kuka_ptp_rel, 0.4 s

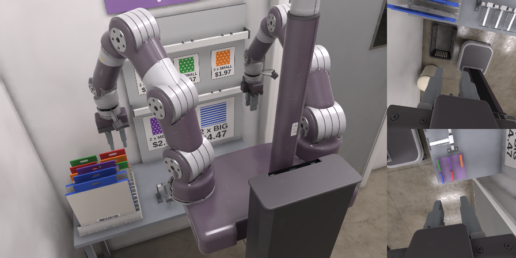R joints 2 38 12 93 0 37 -92, 497 -205 435, 1 0 -100, 100 0 1, 30. L joints 31 12 12 117 0 38 -30, 342 356 521, 0 0 -100, 0 -100 0, 30. Torso joints 928. Base. Camera -511 324 1184, 77 -21 -61, -30 -95 -6

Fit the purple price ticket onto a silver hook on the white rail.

R: PTP_REL {A1 -0.08, A2 0.14, A3 0.18, A4 0.08, A5 -0.01, A6 -0.42, A7 0.08}
L: PTP_REL {A1 0.02, A2 0.27, A3 0.14, A4 0.05, A5 0.01, A6 -0.48, A7 -0.03}
SET_torso({t1 -33.8})
